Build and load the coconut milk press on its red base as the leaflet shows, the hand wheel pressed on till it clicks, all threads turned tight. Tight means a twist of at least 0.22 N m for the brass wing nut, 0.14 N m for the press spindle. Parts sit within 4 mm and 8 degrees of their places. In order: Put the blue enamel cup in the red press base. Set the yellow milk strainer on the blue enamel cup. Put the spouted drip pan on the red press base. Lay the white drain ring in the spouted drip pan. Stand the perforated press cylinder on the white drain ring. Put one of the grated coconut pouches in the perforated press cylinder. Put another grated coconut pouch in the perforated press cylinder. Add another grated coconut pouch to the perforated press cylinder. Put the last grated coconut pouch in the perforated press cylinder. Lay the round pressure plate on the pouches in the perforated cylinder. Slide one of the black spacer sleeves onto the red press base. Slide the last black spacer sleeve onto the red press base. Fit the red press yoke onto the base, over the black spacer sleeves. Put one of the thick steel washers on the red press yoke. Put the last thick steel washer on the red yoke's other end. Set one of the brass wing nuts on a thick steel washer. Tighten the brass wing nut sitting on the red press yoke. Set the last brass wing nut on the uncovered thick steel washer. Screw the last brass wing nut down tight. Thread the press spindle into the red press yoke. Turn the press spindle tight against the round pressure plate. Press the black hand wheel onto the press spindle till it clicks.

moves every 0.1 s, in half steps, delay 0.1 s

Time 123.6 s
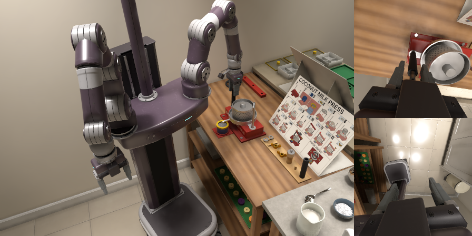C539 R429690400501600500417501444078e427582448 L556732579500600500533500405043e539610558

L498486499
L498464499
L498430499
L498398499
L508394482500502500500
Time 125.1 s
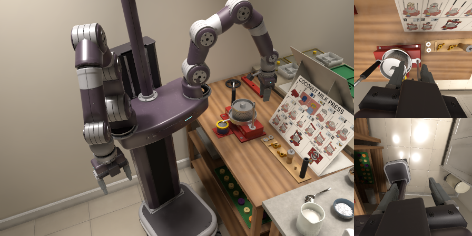C539 R429690400501600500417501444078e427582448 L589716536500600501509501400043e550600528

L560528380497518498500
L551528375498518499500
L541528372499518497500
L535528371497516496500
L529526370497516498500
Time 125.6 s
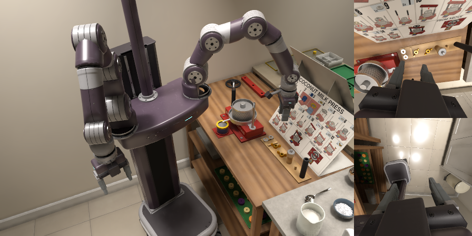C539 R429690400500600500417501444078e427582448 L603724504500600502493502400043e561609511

L527526369498518499500
L527528369498518499500
L528528371497516498500
L527526373496516500500
L522522391498514499500
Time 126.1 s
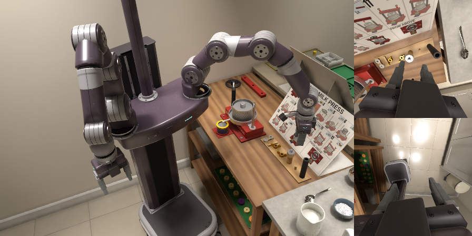C539 R429690400501600500417501444078e427582448 L610731471500600501479501402043e566621491

L515516419498510499500
L507510454498506499500
L502504480
hold
hold
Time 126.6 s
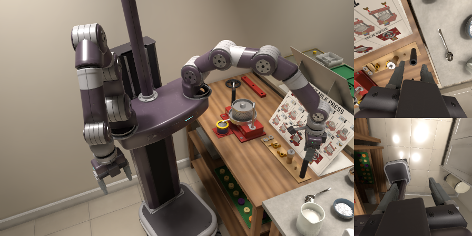C539 R429690400501600500417501444078e427582448 L614734456500600501473501404043e567631481

hold
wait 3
L498498503
hold
hold
hold
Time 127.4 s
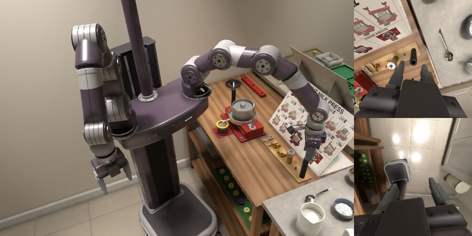C539 R429690400501600500417501444078e427582448 L614734456500600501473501404043e567631481

L498516499498502499500
L497534498
L496548500
L497548501
L500538500
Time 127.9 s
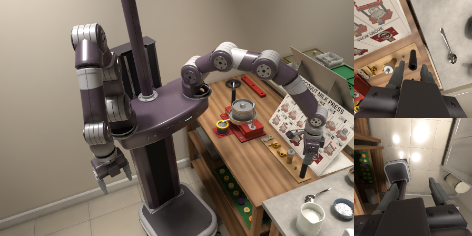C539 R429690400501600500417501444078e427582448 L613742456500600500472500404043e569635481

L500524500
hold
L496502503
hold
hold
